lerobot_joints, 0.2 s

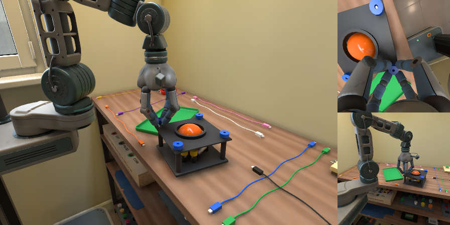R joints 47 -2 -7 125 1 62 -155, 363 -320 106, 0 0 -100, -33 94 0, 19, tips 0 -20 156, 19 0 157, 0 18 157, -19 0 157. Torso joints 572. Base. Camera 95 -787 345, 50 78 -38, 83 -55 -3
{"j1.pos": 47.3, "j2.pos": -1.7, "j3.pos": -7.0, "j4.pos": 124.6, "j5.pos": 0.6, "j6.pos": 62.3, "j7.pos": -155.3, "grip.pos": 12, "thumb_x.pos": 0.0, "thumb_y.pos": -19.7, "thumb_z.pos": 156.2, "index_x.pos": 18.9, "index_y.pos": 0.0, "index_z.pos": 157.3, "middle_x.pos": 0.0, "middle_y.pos": 18.4, "middle_z.pos": 156.8, "ring_x.pos": -19.0, "ring_y.pos": 0.0, "ring_z.pos": 157.0, "t1.pos": 572.1, "forward.pos": 0.0, "left.pos": 0.0, "turn_left.pos": 0.0}

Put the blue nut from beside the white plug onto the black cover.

{"j1.pos": 47.4, "j2.pos": -1.7, "j3.pos": -6.4, "j4.pos": 125.5, "j5.pos": 0.5, "j6.pos": 60.8, "j7.pos": -155.3, "grip.pos": 3, "thumb_x.pos": 0.0, "thumb_y.pos": -12.1, "thumb_z.pos": 152.4, "index_x.pos": 3.0, "index_y.pos": 0.0, "index_z.pos": 149.3, "middle_x.pos": 0.0, "middle_y.pos": 4.3, "middle_z.pos": 149.7, "ring_x.pos": -4.2, "ring_y.pos": 0.0, "ring_z.pos": 149.7, "t1.pos": 572.1, "forward.pos": 0.0, "left.pos": 0.0, "turn_left.pos": 0.0}
